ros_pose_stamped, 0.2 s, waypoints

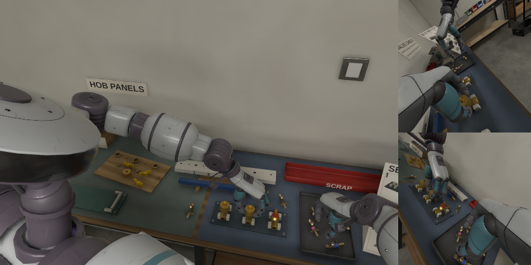R 689 -323 98, 3 12 -99, 70 70 11, 28, tips 21 24 153, 22 91 155, 9 54 93. L 647 -83 57, 1 1 -100, -38 92 0, 30, tips 22 -34 154, 34 -82 155, 9 -86 154. Base. Camera -62 -386 954, 66 47 -59, 56 -83 -3
right_pose: {position: {x: 0.6887, y: -0.3227, z: 0.0982}, orientation: {x: -0.379, y: -0.923, z: -0.061, w: 0.010}}
right_gripper: {position: 0.0280}
right_thumb: {thumb_x: 0.0211, thumb_y: 0.0245, thumb_z: 0.1534}
right_index: {index_x: 0.0217, index_y: 0.0915, index_z: 0.1546}
right_middle: {middle_x: 0.0088, middle_y: 0.0544, middle_z: 0.0927}
left_pose: {position: {x: 0.6469, y: -0.0832, z: 0.0570}, orientation: {x: -0.194, y: 0.981, z: 0.004, w: 0.007}}
left_gripper: {position: 0.0296}
left_thumb: {thumb_x: 0.0224, thumb_y: -0.0341, thumb_z: 0.1537}
left_index: {index_x: 0.0335, index_y: -0.0819, index_z: 0.1546}
left_middle: {middle_x: 0.0094, middle_y: -0.0864, middle_z: 0.1544}
base: {forward: 0.0000, left: 0.0000, turn_left: 0.000}

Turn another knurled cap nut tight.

right_pose: {position: {x: 0.6888, y: -0.3232, z: 0.0979}, orientation: {x: -0.379, y: -0.923, z: -0.061, w: 0.010}}
right_gripper: {position: 0.0275}
right_thumb: {thumb_x: 0.0212, thumb_y: 0.0253, thumb_z: 0.1530}
right_index: {index_x: 0.0216, index_y: 0.0908, index_z: 0.1546}
right_middle: {middle_x: 0.0088, middle_y: 0.0546, middle_z: 0.0928}
left_pose: {position: {x: 0.6480, y: -0.0835, z: 0.0573}, orientation: {x: -0.085, y: 0.996, z: 0.002, w: 0.008}}
left_gripper: {position: 0.0225}
left_thumb: {thumb_x: 0.0223, thumb_y: -0.0430, thumb_z: 0.1512}
left_index: {index_x: 0.0330, index_y: -0.0793, index_z: 0.1535}
left_middle: {middle_x: 0.0089, middle_y: -0.0813, middle_z: 0.1534}
